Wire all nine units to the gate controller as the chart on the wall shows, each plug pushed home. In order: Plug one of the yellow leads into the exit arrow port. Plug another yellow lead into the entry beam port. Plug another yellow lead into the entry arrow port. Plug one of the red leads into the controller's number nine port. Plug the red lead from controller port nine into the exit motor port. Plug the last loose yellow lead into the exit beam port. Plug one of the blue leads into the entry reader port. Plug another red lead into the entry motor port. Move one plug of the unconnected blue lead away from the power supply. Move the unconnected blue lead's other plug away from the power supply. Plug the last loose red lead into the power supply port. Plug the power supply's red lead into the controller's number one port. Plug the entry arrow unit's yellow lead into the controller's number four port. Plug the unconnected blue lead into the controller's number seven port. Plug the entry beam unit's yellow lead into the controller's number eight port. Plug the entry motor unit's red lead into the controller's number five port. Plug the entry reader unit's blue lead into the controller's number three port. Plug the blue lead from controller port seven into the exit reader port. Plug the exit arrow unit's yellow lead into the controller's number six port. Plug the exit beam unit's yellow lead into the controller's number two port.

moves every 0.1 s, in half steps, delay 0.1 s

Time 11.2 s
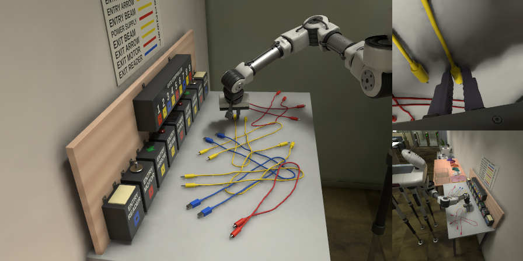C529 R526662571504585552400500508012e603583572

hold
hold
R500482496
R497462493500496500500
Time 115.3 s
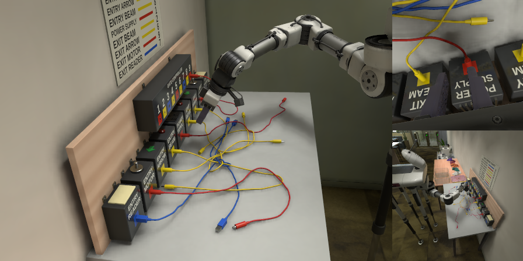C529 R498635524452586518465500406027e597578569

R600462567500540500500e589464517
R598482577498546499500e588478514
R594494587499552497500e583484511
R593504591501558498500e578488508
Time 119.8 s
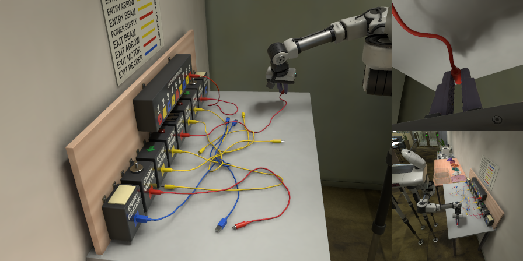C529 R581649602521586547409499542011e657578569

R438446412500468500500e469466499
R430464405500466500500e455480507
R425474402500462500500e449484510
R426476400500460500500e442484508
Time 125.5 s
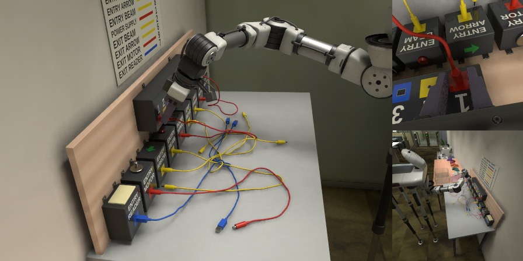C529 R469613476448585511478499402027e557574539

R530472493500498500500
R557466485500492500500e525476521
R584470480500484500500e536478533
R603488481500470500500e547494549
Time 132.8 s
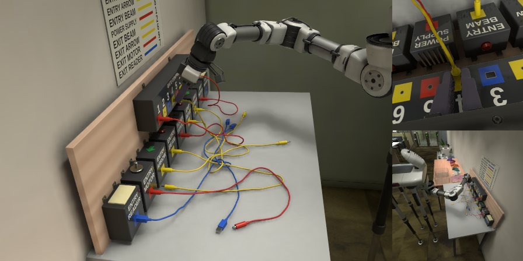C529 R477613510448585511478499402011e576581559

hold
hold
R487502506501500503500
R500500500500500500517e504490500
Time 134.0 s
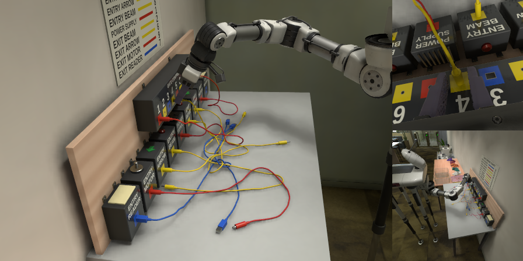C529 R478613510449585511478500402028e577579559

R557468489498510499500
R581472485498520499500e533470512
R602488490498534496500e536466511
R613506499497548493500e534470510
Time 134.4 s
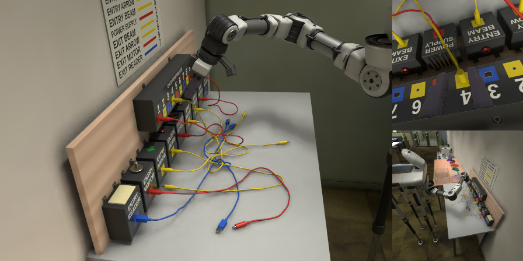C529 R488608508450585514471499404028e581576561

R607526526497558493500e536482514
R593542555495562492478e542496520
R572550577494566491500e543506523
R556552586493566493500e539512520
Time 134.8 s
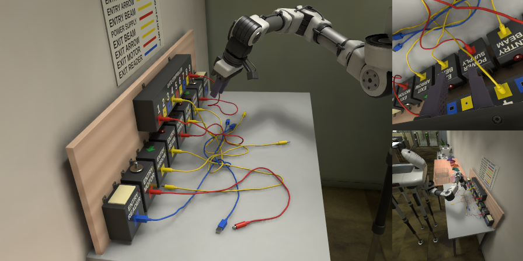C529 R512613514464588530433498425028e592572566

R548552588494566494500e536520521
R545552589494566494500e539516520
R543554592493566496500e546492513
R542556594492564497500e551492514
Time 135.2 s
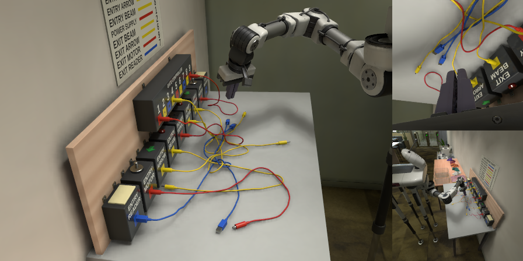C529 R521624533485591538406499465002e601574570

R541562591494560498500e550510518
R537570583494552498500
R523586567496540500500
R502594549497526501526
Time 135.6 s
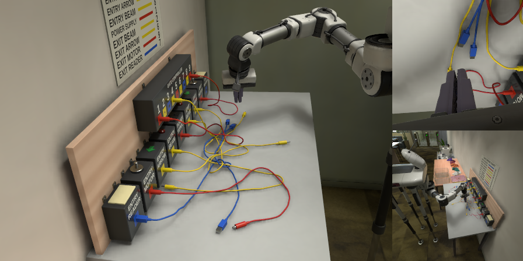C529 R529638551501593536400499505002e609580573

R471584531497512501500e473546502
R445564519500504500500e452532493
R443538511e450522489
R457516508e462512489
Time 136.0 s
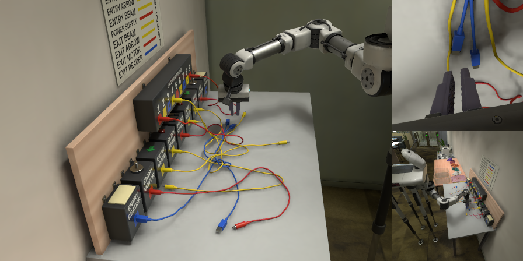C529 R522654558504594534401499515025e601588572

R475502505
hold
hold
hold
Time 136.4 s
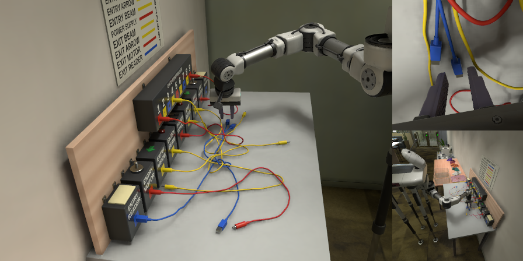C529 R518655559504594534401499514028e599589572

R500500500500500500495
hold
hold
hold
R501506503504502500500
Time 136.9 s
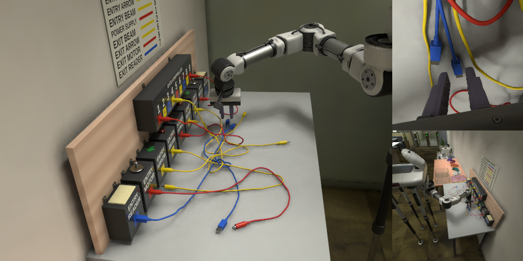C529 R518655559504594534401499514023e599589572

R502522508513506499500
R501532510516506498500
R501532510
R502522508
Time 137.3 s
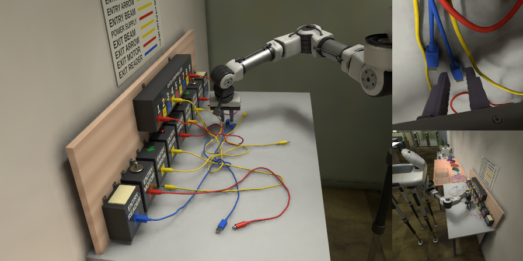C529 R518661560506591541402499517023e596590571

hold
hold
hold
R500502500500500500477
hold
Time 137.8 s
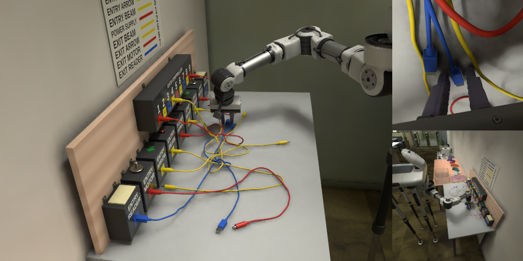C529 R518662561506591541402499517023e596591571

hold
hold
hold
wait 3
R509482497e504486500
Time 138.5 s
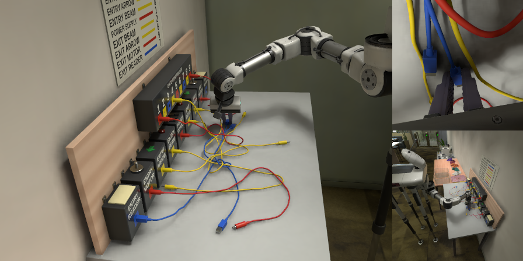C529 R518662561506591541402499517013e596591571

R519462493500498500500e515474503
R522432488502486501500e528458504
R519412486503470499500e538444503
R513402484503452499500e547438502
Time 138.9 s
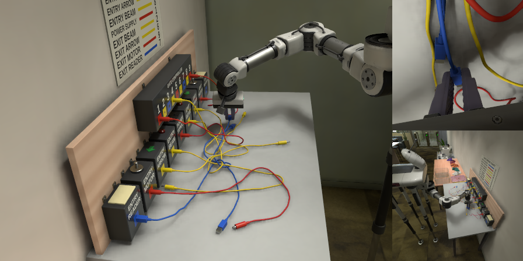C529 R522652559503590543401498510013e602583572

R505406482503440499500e549446501
R494414480504434500500e549456501
R485420476504434500500e542464498
R473430471504432500500e532478499
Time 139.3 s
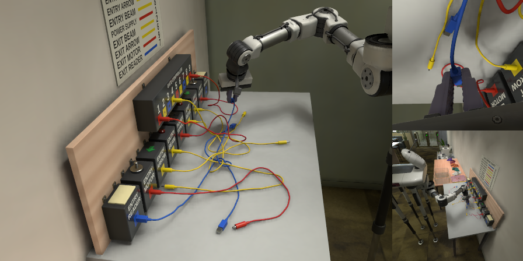C529 R522633555484589543405498468013e612573572

R465434466503432502500e524486499
R457440463502432504500e516494501
R448446459502432504500
R433454464504432505500
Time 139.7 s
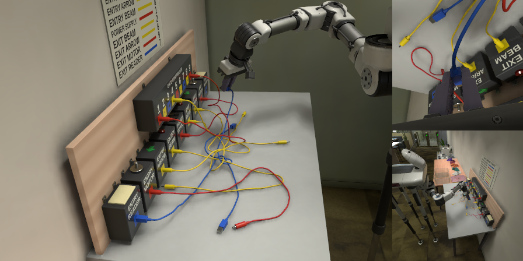C529 R515619547463587532432498427013e615572572

R421464468504434505500
R409478479502442504500e454520497
R406494491501452503500
R423504501502472501500
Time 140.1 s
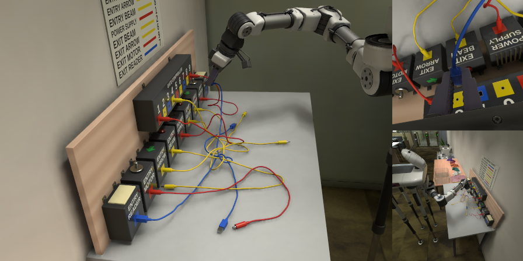C529 R498613542450585515470499405013e606576572

R449508505502488501500
R475504505
hold
hold
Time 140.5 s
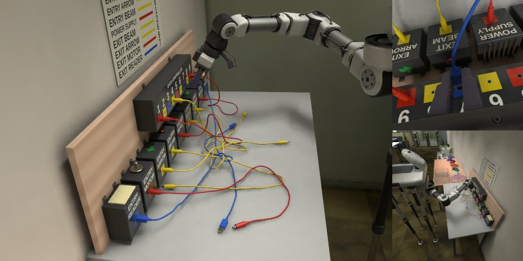C529 R488614543448585511479499402013e601579571

hold
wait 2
R497500501
R493500503499502502500
R491500503
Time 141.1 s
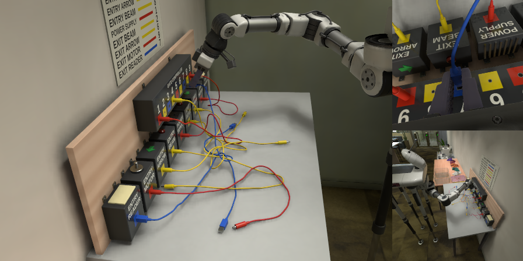C529 R488614543448585511478499402013e600579571

R491500503
R491500503
R491500503
R489502502
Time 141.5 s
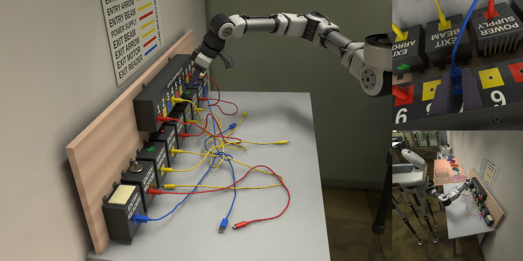C529 R486614543448585511478499403013e599579570

R488502504502500501500
R486502503e495494497
R485502505
R482504505501500503500
